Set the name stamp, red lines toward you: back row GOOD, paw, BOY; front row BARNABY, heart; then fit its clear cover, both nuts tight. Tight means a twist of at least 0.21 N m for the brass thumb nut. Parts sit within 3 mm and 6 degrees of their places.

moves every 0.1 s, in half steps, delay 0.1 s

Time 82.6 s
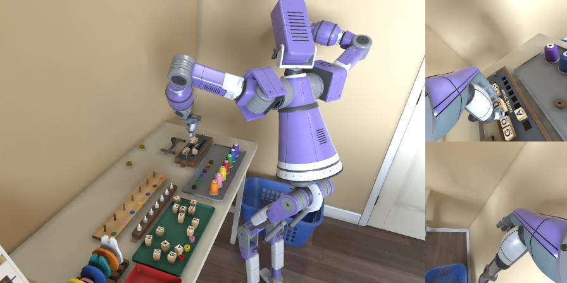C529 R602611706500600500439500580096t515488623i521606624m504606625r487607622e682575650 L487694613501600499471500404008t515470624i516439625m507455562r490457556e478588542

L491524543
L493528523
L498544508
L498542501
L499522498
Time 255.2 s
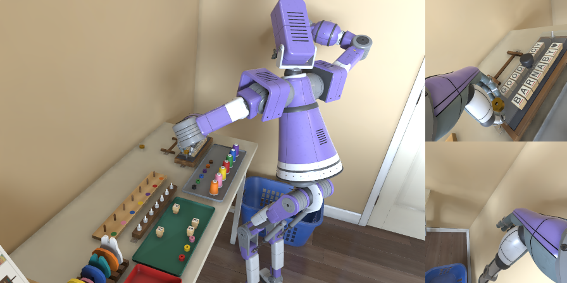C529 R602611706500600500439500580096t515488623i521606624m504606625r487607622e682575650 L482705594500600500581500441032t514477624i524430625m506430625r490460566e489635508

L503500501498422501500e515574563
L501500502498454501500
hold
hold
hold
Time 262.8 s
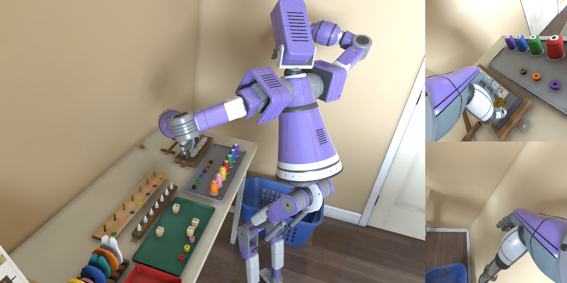C529 R602611706500600500439500580096t515488623i521606624m504606625r487607622e682575650 L482704595500600500438500422018t520470624i525436625m506439624r490458557e485630512

L502498499499510498500
L502498499500510500500t494470487
L503500501500510500500
L503500501500510500500
L502498499500512500500
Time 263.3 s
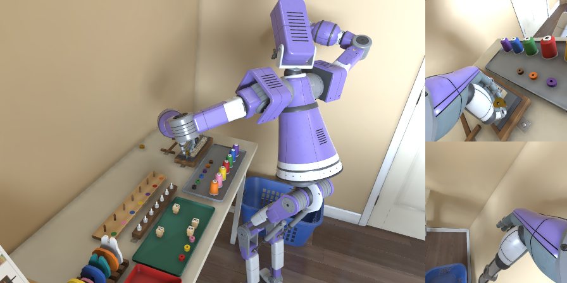C529 R602611706500600500439500580096t515488623i521606624m504606625r487607622e682575650 L482705595500600500432500427018t520470624i525436625m506439624r489457556e484632514

L502498499500512500500
L502500499500510500500t493470488m500512495
L500500500500498500500
hold
Lt492470487
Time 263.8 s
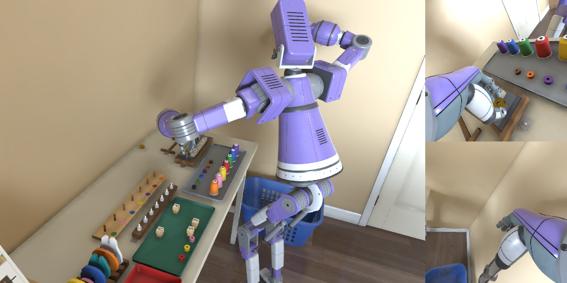C529 R602611706500600500439500580096t515488623i521606624m504606625r487607622e682575650 L482705595500600500428500431018t519471624i525436625m506439624r489457556e484633515

hold
hold
L502500499500504500500
L502500499500510500500
L500500500500514500500
L500500500500512500500
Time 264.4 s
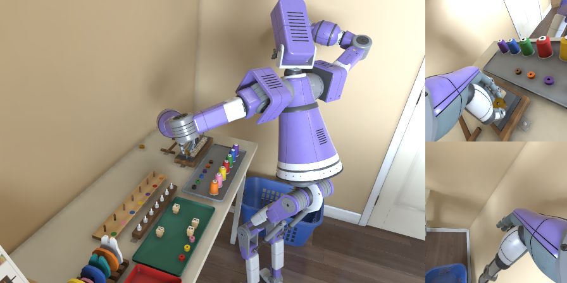C529 R602611706500600500439500580096t515488623i521606624m504606625r487607622e682575650 L482705595500600500427500431018t517471624i525436625m506438625r489457556e484633515

L500498500500510500500
L500500500500498500500
L500500500500496500500
hold
hold
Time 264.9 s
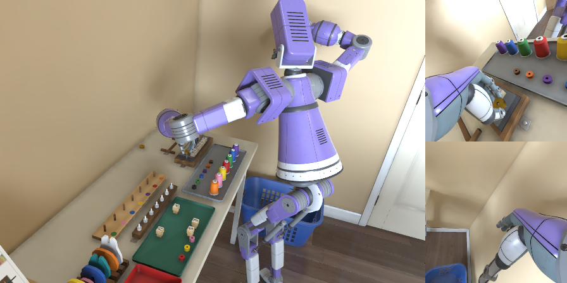C529 R602611706500600500439500580096t515488623i521606624m504606625r487607622e682575650 L482705595500600500426500433018t516471624i525436625m506438625r489457556e484633515

Lt494470487
Lt497477492i497512496m500509496
L500500500500498500500t498492498i499504499m500503499
L502500499500494500500t500501500i500499500m500499500
L502500499498492501500t500501500
L500500500498492501500t500501500i500498500m500498500
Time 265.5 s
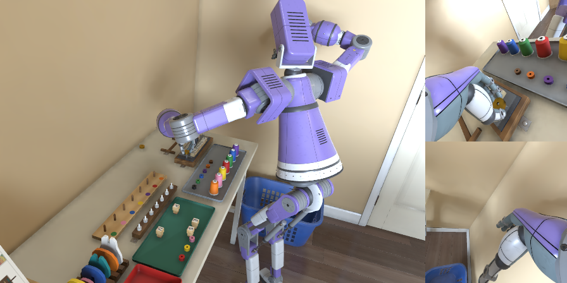C529 R602611706500600500439500580096t515488623i521606624m504606625r487607622e682575650 L482704595500600500428500431022t517473624i525435625m506437625r489457556e484633515

L500500500500492500500t499501500i500498500m500498500
L500498500502492499500t499505500i500494500m500493500r500501502
L500494500t498511500i500490500m500487500r500501505
L500486500500498500500t499509500i499492500m500490500r501501505
L500470500t499505500r501501506
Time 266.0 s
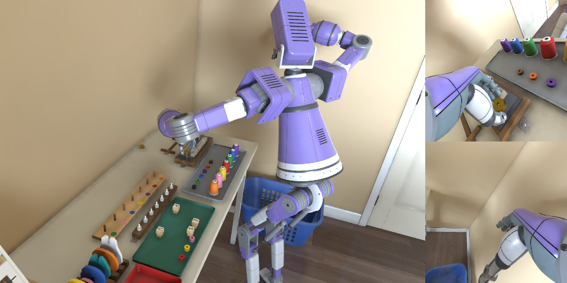C529 R602611706500600500439500580096t515488623i521606624m504606625r487607622e682575650 L482704594500600500432500427039t516480624i525426625m506426625r489458559e484632513

L497456502500498500500r500501505
L489464504500484500500r500501504
L476482510500464500500
L456496520500436500500
L442500528500414500500
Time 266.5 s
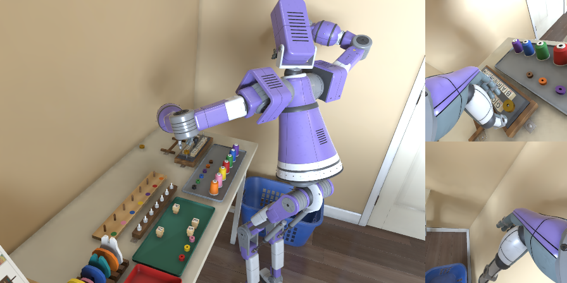C529 R602611706500600500439500580096t515488623i521606624m504606625r487607622e682575650 L478696596500600500446500416044t515483624i524424625m506424625r490460565e484627511

L439500530500406500500
L440498529501408502500
L442498528501412502500
L440500529501412502500
L440500529501412502500
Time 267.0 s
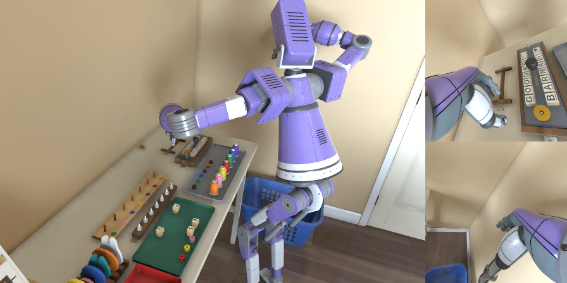C529 R602611706500600500439500580096t515488623i521606624m504606625r487607622e682575650 L463696603501600499523499403044t515483624i524424625m506424625r490460566e484626510

L434502530501404502500e501562541
L432500531501400502500
L429502533499394503500
L429498533499396503500
L431500532498396501500
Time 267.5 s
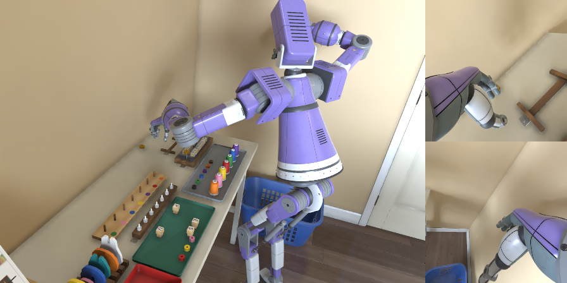C529 R602611706500600500439500580096t515488623i521606624m504606625r487607622e682575650 L446697611501600500589499454044t515483624i524424625m506424625r490460566e484641523

L429500533498394501500e507540640
L433502533498400501500e509516648
L437500531497404502500e515494654
L448500526497418502500
L460500522497434502500
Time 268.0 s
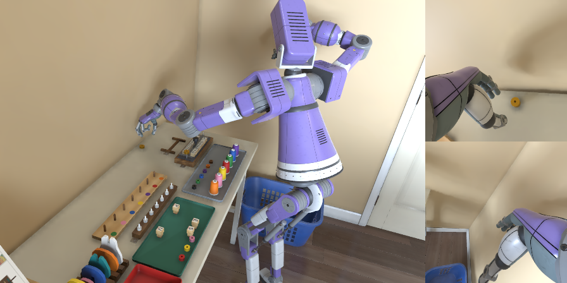C529 R602611706500600500439500580096t515488623i521606624m504606625r487607622e682575650 L428697619501600501591499541044t515483624i524424625m506424625r490460566e486649558

L472510515498452501500
L485520509498470501500
L493518504498484501500
hold
hold
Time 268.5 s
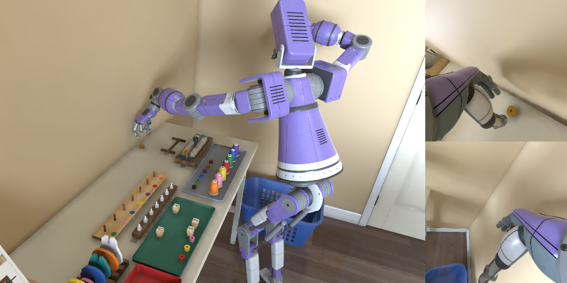C529 R602611706500600500439500580096t515488623i521606624m504606625r487607622e682575650 L423700621501600500574499568044t515483624i524424625m506424625r490460566e491640582

hold
R500502500 L499502498
R498514501e499514505 L501516497e501522497
R498534504499500498500e497538511 L503536498e501554495
R499548503e499558514 L503552498497500499500e502578496
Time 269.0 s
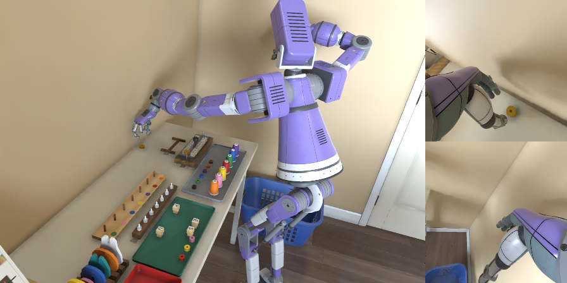C529 R602613706500600500439500580096t515488623i521606624m504606625r487607622e682576650 L423702621500600500574500568044t515483624i524424625m506424625r490460566e492641583

R500548500e502568511 L498550501e502580499
R501540497e502566508 L498540501e503578501
R501528497e501556506 L499526503503500501500e504572500
R502510499501500502500e501532502 L498508504e509546504
R502500499 L497498502501500502500e509516507
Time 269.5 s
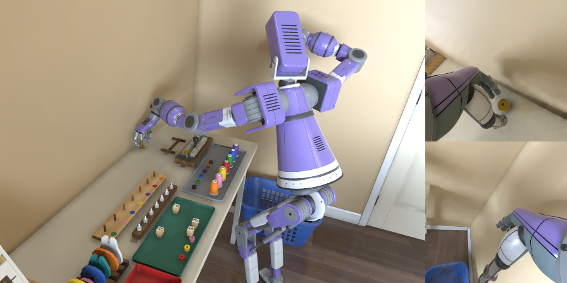C529 R602624706500600500439500580096t515488623i521606624m504606625r487607622e682592653 L423713621501600500574500567044t515483624i524424625m506424625r490460566e493661582

hold
hold
hold
L497516499t500499500i500501500m500501500
L495528499t500495500i500505500m500505500
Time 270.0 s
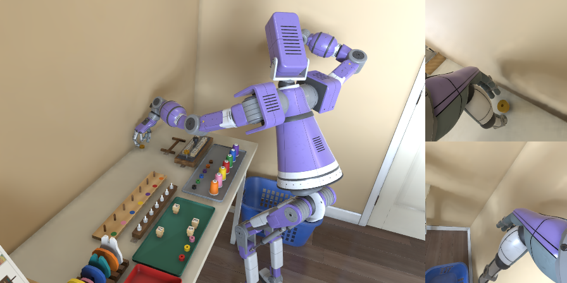C529 R602624706500600500439500580096t515488623i521606624m504606625r487607622e682593653 L422712621500600500574500567044t515483624i524424625m506424625r490460566e494663583

L495528499
L497520499t500495500i500505500m500505500
L500512500t500496500i500505500m500505500
Lt500496500i500505500m500505500
Lt500496500i500505500m500505500
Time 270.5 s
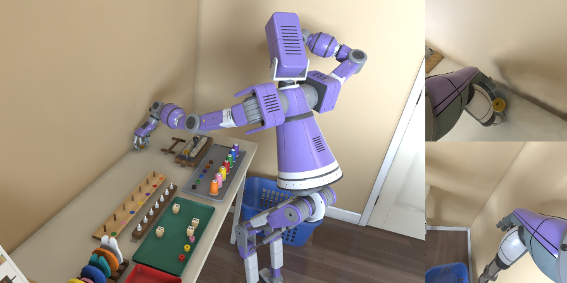C529 R602624706500600500439500580096t515488623i521606624m504606625r487607622e682593653 L422717621500600500574500567030t515477624i524431625m506431625r490460566e494662585

Lt500496500i500505500m500505500
Lt500496500i500505500m500505500
Lt500501500i499500500m500505500
Lt500496499i499502499m500501499
Lt501490498i499504499m500502499r500500498
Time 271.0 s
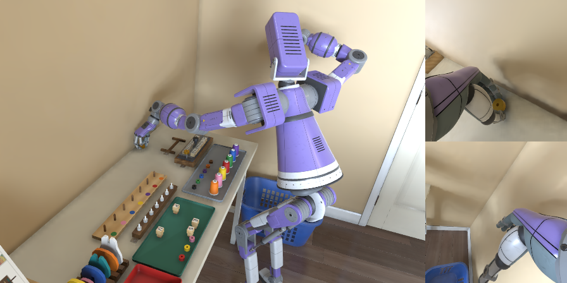C529 R602624706500600500439500580096t515488623i521606624m504606625r487607622e682593653 L422717621500600500574500567024t515475625i524436626m506437626r490460566e494662585

L500498500r500500497
L500478500t500490498m500503499
L503456501500502500500i499506498m500504498r500500497
L519440508500512500500t500490498i499508498m500506498r500500497
L539438514500524500500t501489497
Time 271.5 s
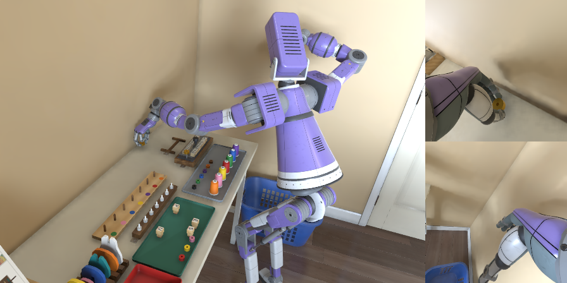C529 R602624706500600500439500580096t515488623i521606624m504606625r487607622e682593653 L422711621500600500575500566021t515473624i523436625m507436625r490460562e494663583

L568436524500540500500t501487497m499506498r500499497
L591434532499554498500t501485496i499508498m499506498
L606450537499564498500t501485496r500499497
L616476542499570498500m500507497e518542456
L623496545499574498500r500499498e521540457
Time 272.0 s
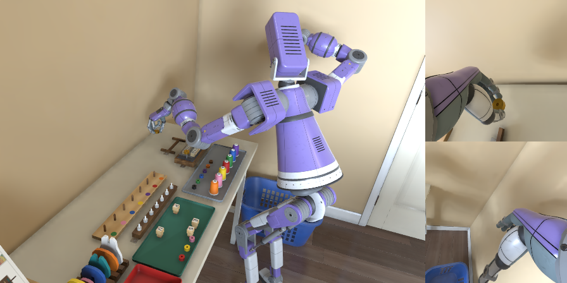C529 R602624706500600500439500580096t515488623i521606624m504606625r487607622e682593653 L443696629499600500596501528020t515472624i524437626m506437625r490459557e497674573

L622502544499574498500e521532464
L625502546499574498500e520526472
L623502545501572497500
L624502547501574497500
L623502545501576497500
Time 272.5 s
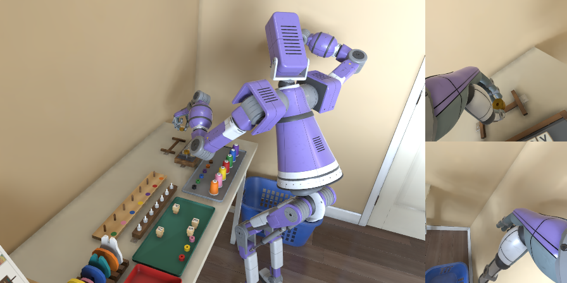C529 R602624706500600500439500580096t515488623i521606624m504606625r487607622e682593653 L475696641499600500593501464020t515472624i524437626m506437625r490458556e502682565

L611502541499568498500
L593500535499556498500
L573508529502544499500
L544522518502528499500
L524524509501514497500
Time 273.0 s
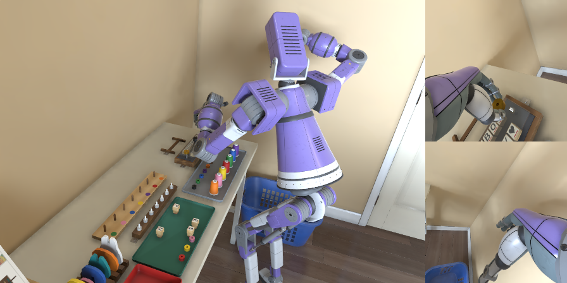C529 R602624706500600500439500580096t515488623i521606624m504606625r487607622e682593653 L499698650499600500564500423020t515472624i524437626m506437625r490458556e505685565

L508514502
hold
L498500501
hold
L498500501
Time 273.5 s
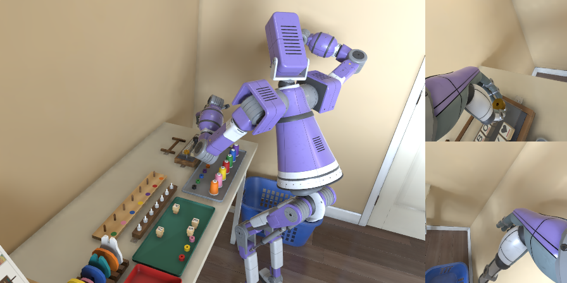C529 R602624706500600500439500580096t515488623i521606624m504606625r487607622e682593653 L501700650500600500561500421020t515472624i524437626m506437625r490458556e507686564

L500504500
L500508500
L500508500
L500508500
L500508500e494498494
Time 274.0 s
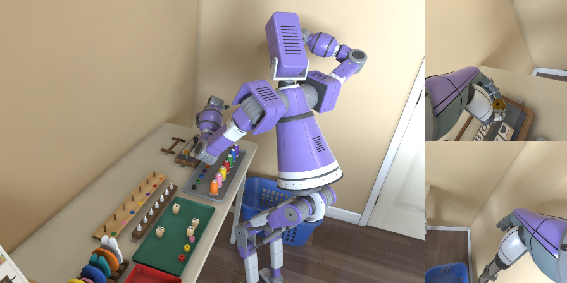C529 R602624706500600500439500580096t515488623i521606624m504606625r487607622e682593653 L501702650500600500561500421020t515472624i524437626m506437625r490458556e507686563

L500510500e494498494
L498508501e498500497
L500506500
L500500500t502485496i499508497m500505498r500499500
hold
hold
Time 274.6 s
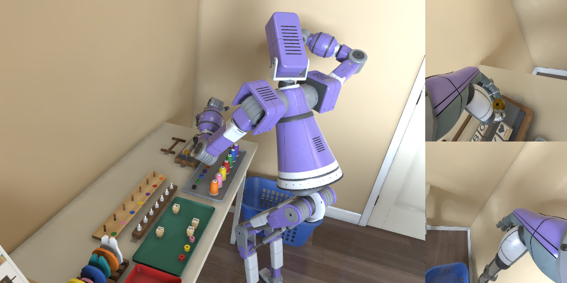C529 R602624706500600500439500580096t515488623i521606624m504606625r487607622e682593653 L501703650500600500561500421020t515473624i524437625m506437625r490457556e506686562

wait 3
L500500500500504500500
L502500499500508500500t502481494i498509497m500507497
L502500499500512500500i498510497
L503500498500516500500t501481494
L503500498500526500500
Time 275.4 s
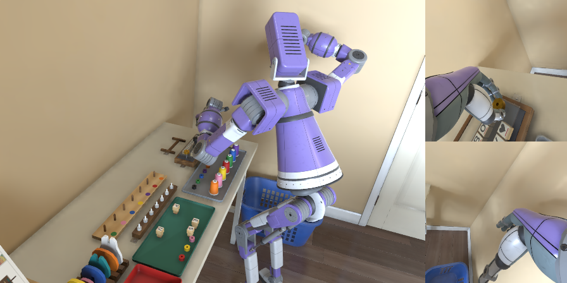C529 R602624706500600500439500580096t515488623i521606624m504606625r487607622e682593653 L501703650500600500556500417020t516472624i524437625m506437625r490457556e506686562

L502500499500534500500m500508497
L502500499500538500500
L502500499500538500500
L502500499500536500500
L502500499500536500500
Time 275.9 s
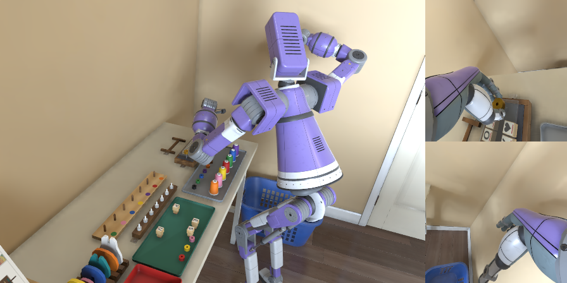C529 R602624706500600500439500580096t515488623i521606624m504606625r487607622e682593653 L501703650500600500528500404020t516471624i524436625m506437625r490457556e501683558

L502500499499536498500
L502500499499542498500
L502500499499566498500
L502500499500594500500
L502500499500610500500
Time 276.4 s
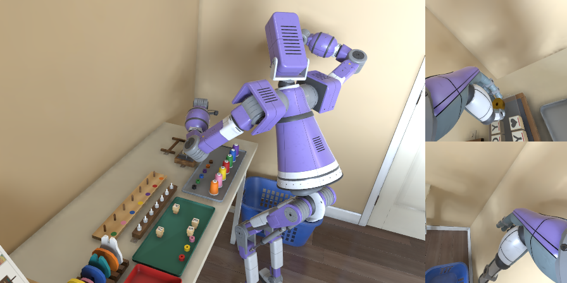C529 R602624706500600500439500580096t515488623i521606624m504606625r487607622e682593653 L501703650500600500483500401019t515471624i524437625m506436625r490457556e495678556

L502500499499612498500
L502500499499612498500
L502500499499610498500
L502500499500610500500
L500500500500612500500
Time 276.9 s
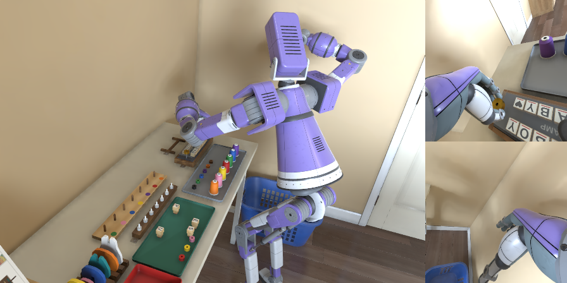C529 R602624706500600500439500580096t515488623i521606624m504606625r487607622e682593653 L501704650500600500408500460019t515472624i524437625m506437625r490457556e490667571

L502500499500612500500e522442599
L502500499500612500500e520426593
L502500499500610500500e523420584
L500498500501608502500e531424575
L500498500501610502500e535432566
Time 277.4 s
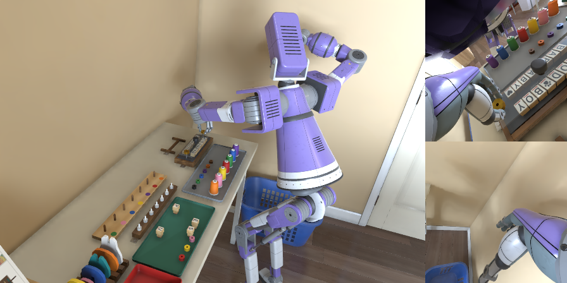C529 R602624706500600500439500580096t515488623i521606624m504606625r487607622e682593653 L501704650501600500417501555019t516473624i524438625m506438625r490457556e495651595

L500498500501606502500e530450547
L500498500500588500500
L500498500500566500500e509476515
L500500500500538500500
hold
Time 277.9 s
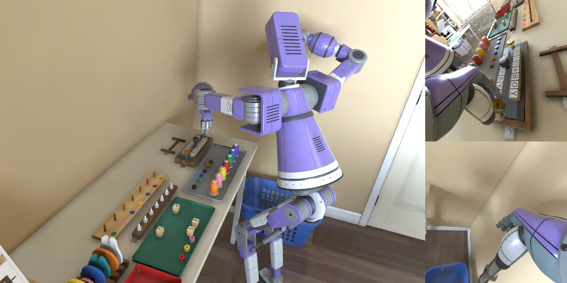C529 R602624706500600500439500580096t515488623i521606624m504606625r487607622e682593653 L501704650500600500479500598020t516472624i524437625m506438625r490457556e501639606

hold
hold
L500498500500496500500t500490498i499505499m500504499
L500498500500490500500t500501500i500501500m500501500
L500500500500480500500i500499500m500499500
L500500500500464500500t500501500i500499500m500498500
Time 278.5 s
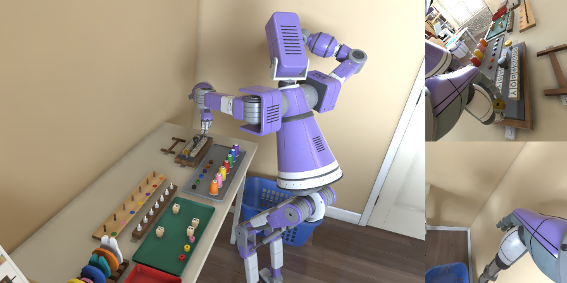C529 R602624706500600500439500580096t515488623i521606624m504606625r487607622e682593653 L501703650500600500478500598021t516473624i524437626m506437626r490457556e501638606

L500500500501430502500t500501500i500498500
L500500500501400502500t500502500i500497500m500498500e463508466
L497502499500384500500t500504500i500494500m500495500r500502504
L500500500499382498500t499502500m500495500r500501505
L500500500502382499500r500501505e431514404
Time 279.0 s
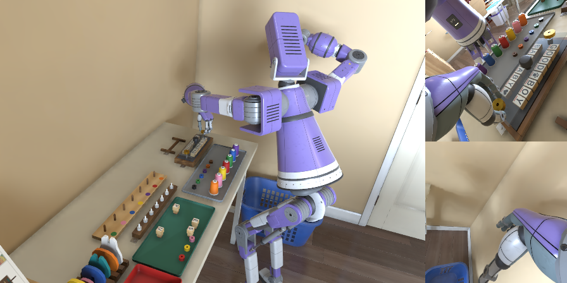C529 R602624706500600500439500580096t515488623i521606624m504606625r487607622e682593653 L501704650499600500422499562028t516476624i524432626m507433626r490457557e495641599

L500500500502380499500r500501505
L499500498502382499500t500499500i499500500r500501505
L501500497502380499500r500501504e448502386
L500498500502386499500
L502498499502394499500
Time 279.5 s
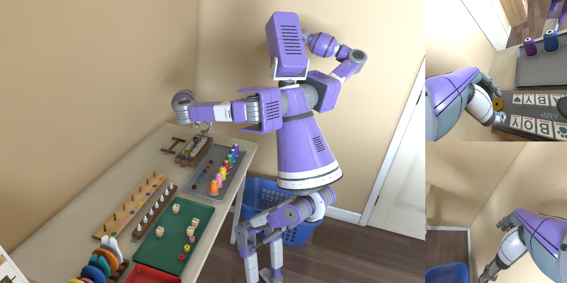C529 R602624706500600500439500580096t515488623i521606624m504606625r487607622e682593653 L501704650499600499408498462032t515477624i524429626m507430626r490459565e480643573

L502500499502404499500e479478433
L503500501503416498500
L502500499502418499500e493494469
L502500499500418500500
L503500501500416500500
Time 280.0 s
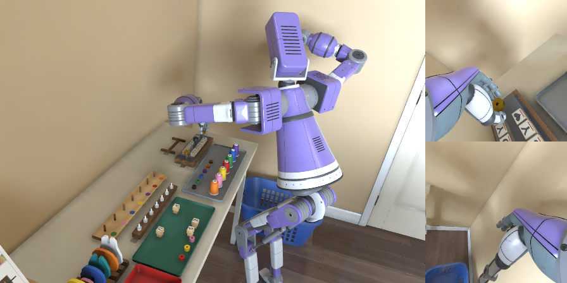C529 R602624706500600500439500580096t515488623i521606624m504606625r487607622e682593653 L501704650500600499466499406032t515477624i523429626m507430626r490460566e475640558

L501500502502414499500
L499500503503402501500
L498500501501390502500
L499500503501384502500e530540573
L501500502500382500500
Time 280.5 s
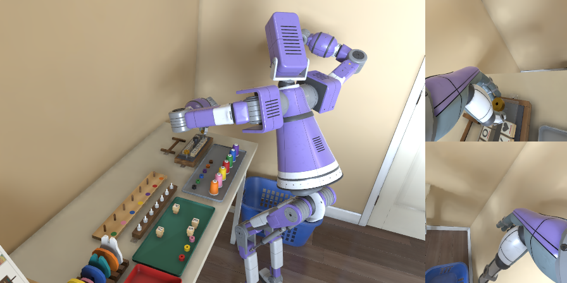C529 R602624706500600500439500580096t515488623i521606624m504606625r487607622e682593653 L501704650500600500547500412032t515477624i523429626m507430626r490460566e478648561

L500500500498404501500
L502500499498430501500
L501500497498460501500
hold
L500502500
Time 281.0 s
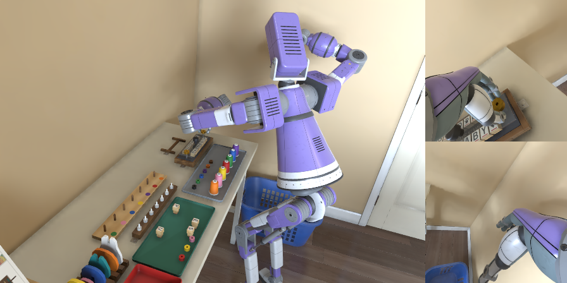C529 R602624706500600500439500580096t515488623i521606624m504606625r487607622e682593653 L501703650500600501595500468032t515477624i523429626m507430626r490460566e486656577

hold
Lt500498500i500504500m500503500
L500500500498504501500t500495500i500507500m500506500
L498500501500506500500
L498500501500510500500t500495500i500507500m500506500
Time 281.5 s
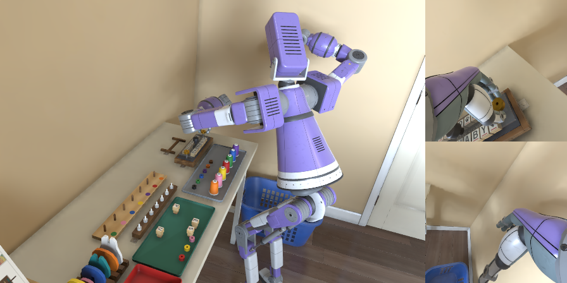C529 R602624706500600500439500580096t515488623i521606624m504606625r487607622e682593653 L501704650500600500595500468027t515475624i523433626m507433626r490460566e486656577

L500500500500516500500t499500500i500503499m500501499e489488490
L500500500500524500500t500493498i500505498m500504498r500500499
L500500500500536500500t501486496i499507497m499507497r500500497
L502500499500566500500t501481494i499509497m499509497
L500500500500596500500r500500497e463464427
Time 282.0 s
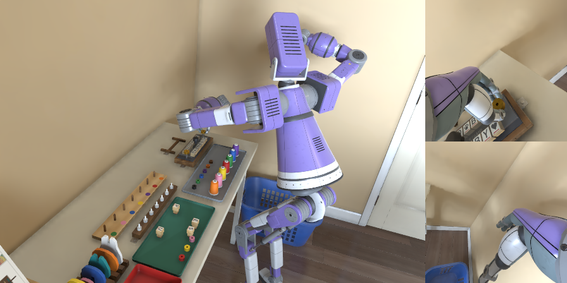C529 R602624706500600500439500580096t515488623i521606624m504606625r487607622e682593653 L501704650500600500587500451020t516472624i524436625m506436625r490460565e483653573

L500500500499614498500i498510498r500500497
L500500500499616498500
L502500499501606497500i498510497r500500497e477448458
L502500499501596497500e480430486
L499500498501586497500r500499497e487426510
